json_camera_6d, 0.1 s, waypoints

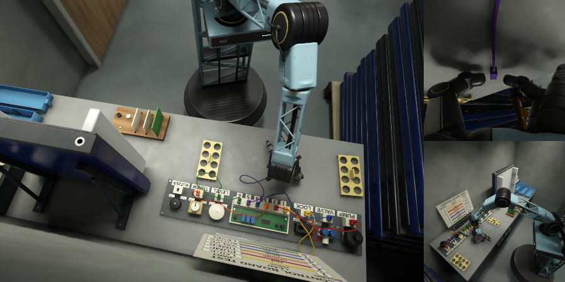R 355 94 1155, 40 -3 92, -54 -82 21, 34, tips 0 -29 158, 30 125 157, 0 28 160, -30 125 157. Base. Camera 1140, -3 -37 -93
{"arm": {"position": [0.355, 0.094, 1.155], "rotation": [-0.744, 0.575, 0.339, -0.538, -0.817, 0.206], "gripper": 0.034, "thumb": [0.000, -0.029, 0.158], "index": [0.030, 0.125, 0.157], "middle": [0.000, 0.028, 0.160], "ring": [-0.030, 0.125, 0.157]}, "base": [0.000, 0.000, 0.000]}

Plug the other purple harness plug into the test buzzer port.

{"arm": {"position": [0.356, 0.097, 1.163], "rotation": [-0.748, 0.568, 0.343, -0.527, -0.823, 0.212], "gripper": 0.034, "thumb": [0.000, -0.029, 0.158], "index": [0.030, 0.125, 0.156], "middle": [0.000, 0.029, 0.160], "ring": [-0.030, 0.125, 0.156]}, "base": [0.000, 0.000, 0.000]}
